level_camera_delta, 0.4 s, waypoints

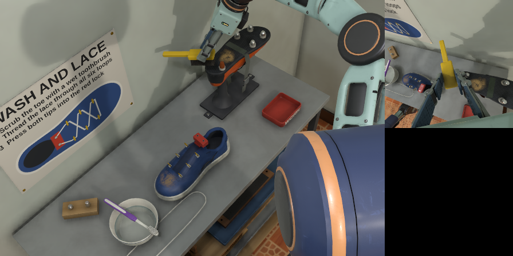R -25 834 914, -42 90 11, 22 -2 98, 33. Base. Camera 1132, -6 79 61, 100 7 0

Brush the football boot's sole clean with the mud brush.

R566491554504539509467 B500500500
